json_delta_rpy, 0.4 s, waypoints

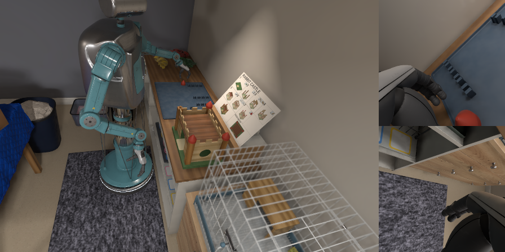R 156 -361 732, -53 -18 -83, 74 -57 -35, 96, tips 15 -12 123, 21 106 124, 4 106 125. L 415 609 882, 0 0 -100, -96 -26 0, 55, tips 16 -12 125, 21 -82 125, 4 -82 125. Base. Camera 354 -1120 1774, 9 75 -65, 99 1 15

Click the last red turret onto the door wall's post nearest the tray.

{"right": {"position": {"x": 0.0, "y": -0.1, "z": -0.1}, "thumb": {"thumb_x": -0.1, "thumb_y": 0.0, "thumb_z": 0.0}, "middle": {"middle_x": -0.1, "middle_y": 0.0, "middle_z": 0.0}}, "left": {"position": {"x": 1.2, "y": -1.5, "z": -62.0}, "rotation": {"roll": -0.3, "pitch": -0.5, "yaw": 0.4}, "thumb": {"thumb_x": -0.2, "thumb_y": 0.3, "thumb_z": 0.0}, "index": {"index_x": 0.1, "index_y": -0.5, "index_z": 0.0}, "middle": {"middle_x": 0.0, "middle_y": -0.2, "middle_z": 0.0}}, "base": {"forward": 0.0, "left": -0.2, "turn_left": 0.0}}
